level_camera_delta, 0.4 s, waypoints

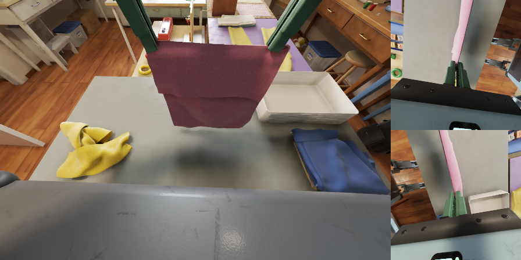R 139 114 243, -21 98 0, 2 0 100, 3. L -79 117 249, 24 97 -1, -2 0 -100, 5. Base. Camera 428, 0 86 51, 100 0 0

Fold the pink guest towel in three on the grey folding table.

R500500500500500500497 L500500500500500500501 B500499500
